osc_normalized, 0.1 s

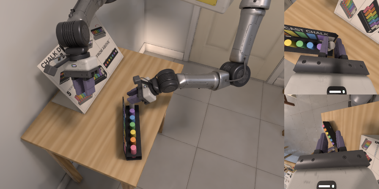R 778 -52 331, 38 37 -85, 27 -92 -28, 26. L 607 -3 131, 50 -66 -56, -80 -61 0, 20. Base. Camera 1025 329 867, -50 -33 -80, -55 83 0

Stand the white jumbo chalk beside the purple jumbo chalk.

[0.000, 0.000, 0.000, 0.000, 0.000, 0.000, 0.45, 0.001, 0.000, -0.024, 0.000, 0.000, 0.000, 0.69, 0.000, 0.000, 0.000]
